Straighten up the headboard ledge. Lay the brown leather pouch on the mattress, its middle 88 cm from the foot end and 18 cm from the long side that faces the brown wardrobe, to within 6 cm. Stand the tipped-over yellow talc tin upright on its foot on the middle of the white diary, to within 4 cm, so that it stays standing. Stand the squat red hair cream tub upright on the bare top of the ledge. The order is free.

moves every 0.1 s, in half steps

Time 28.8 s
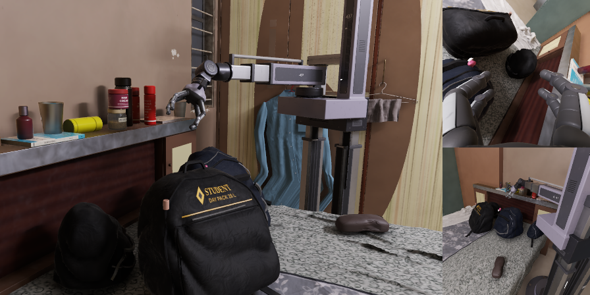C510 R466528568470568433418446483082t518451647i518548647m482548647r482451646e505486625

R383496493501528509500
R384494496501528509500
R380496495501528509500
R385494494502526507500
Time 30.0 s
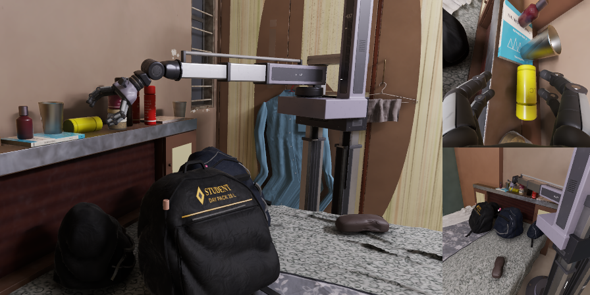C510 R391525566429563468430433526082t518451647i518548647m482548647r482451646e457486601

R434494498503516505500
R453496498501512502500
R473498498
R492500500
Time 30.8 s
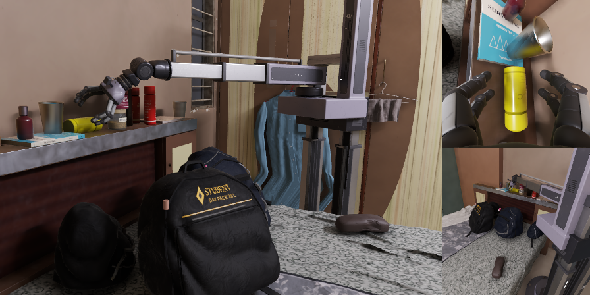C510 R382524566427562473432433530082t518451647i518548647m482548647r482451646e448486597

R467524498482498476500
R461526497478498470500
R458524495476498468500
R458522500477496466500
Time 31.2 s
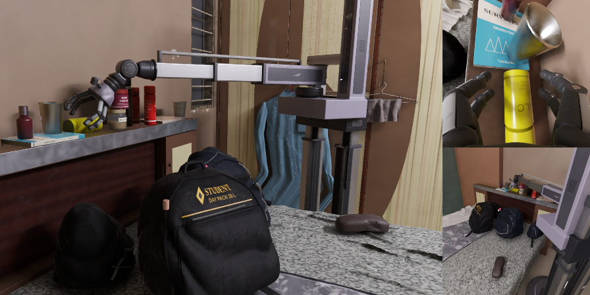C510 R374530565442571461419456539082t518451647i518548647m482548647r482451646e433486601

R466520502481496465500
R472520504484496464500
R478520510486494462500
R485522516490494464500
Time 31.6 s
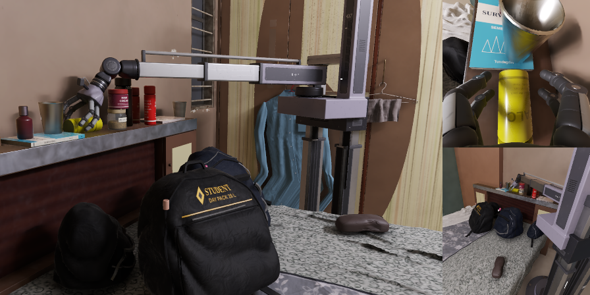C510 R369534566463579451410482539082t518451647i518548647m482548647r482451646e416486607

R495520524495494467500
R503516524500496473500t500504500i500497500m500497500r500503500
R509510519502498480500t500506500i500495500m500495500r500505500
R510508516502498486500r500505500
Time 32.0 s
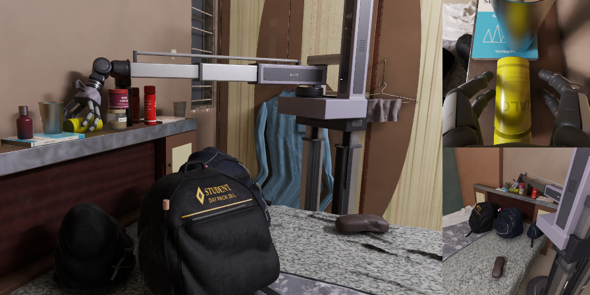C510 R370537570478584450407498537074t518455647i518545647m482545647r482454646e406486612

R506506508502498492500i500495500m500495500r500505500
Rt500502500i500495500m500495500r500505500
Rt500504500i500495500m500495500r500505500
Rt500504500i500495500m500495500r500505500
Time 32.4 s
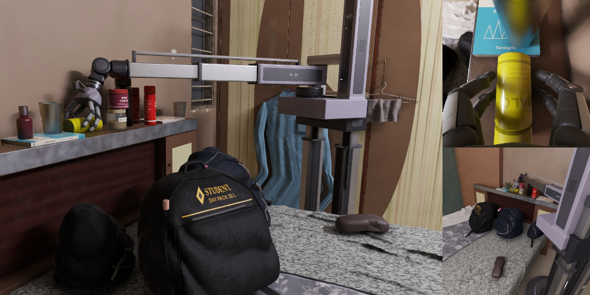C510 R371538571480584450407500537065t518459647i518540647m482540647r482460646e405486613

Rt500505500i500495500m500495500r500505500
Rt500505500i500495500m500495500r500505500
Rt500505500i500495500m500495500r500505500
Rt500505500i500495500m500495500r500505500
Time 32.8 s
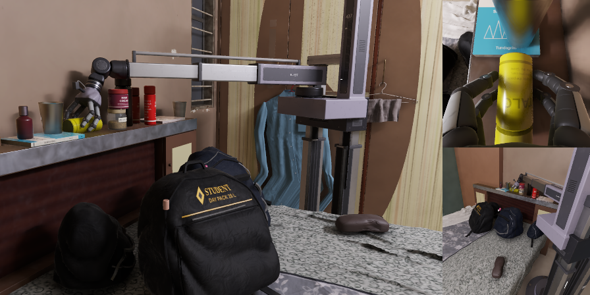C510 R371538571480584450407500537054t518464647i518535647m482534647r482465647e405486612

Rt500505500i500495500m500495500r500505500
Rt500500499i500500499m500495500r500499500
Rm500499500
Rt500508498i500490498m500492498r500510498
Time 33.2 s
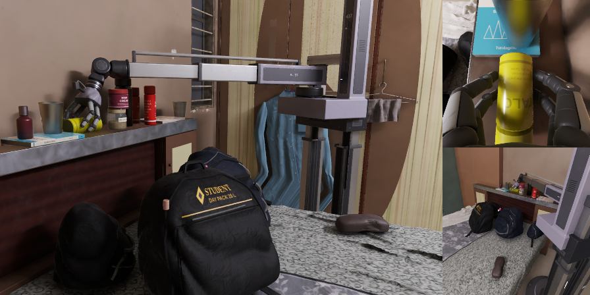C510 R371538571480584450407500537054t518464646i518535646m482531647r482465647e405486612

Rt500515497i500481496m500484495r500520495
Rt500519496i500475494m500477493r500526493
Ri500475494m500477493r500523494
hold
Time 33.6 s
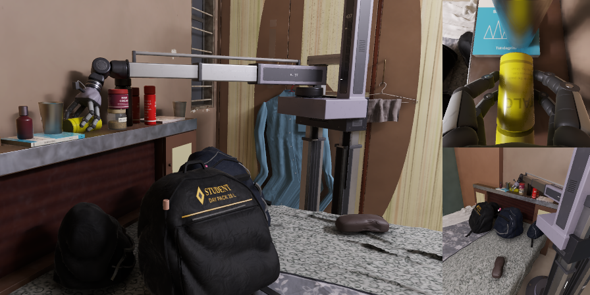C510 R371538571480584450407500537050t518467646i518534646m482529646r482469646e405486612

hold
R500494500
R500482500e500482500
R502466501e502468501
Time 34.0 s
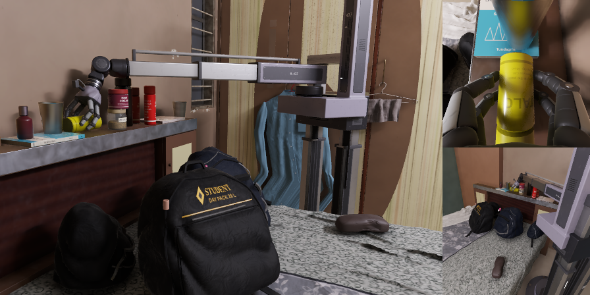C510 R371536571480584450407500537050t518467646i518534646m482529646r482469646e405485612

R502460501e502462501
R500466500e502468501
R500482500
hold
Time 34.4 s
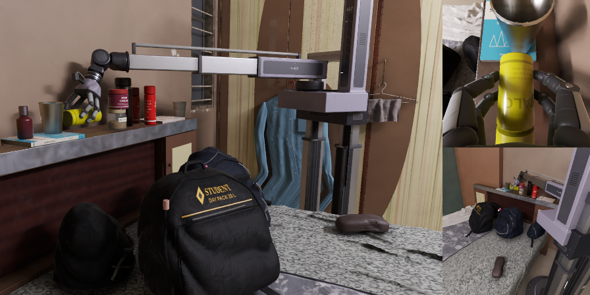C510 R371530571480584450407500537050t518467646i518534646m482529646r482469646e405478612

hold
hold
hold
R517502493506500506500
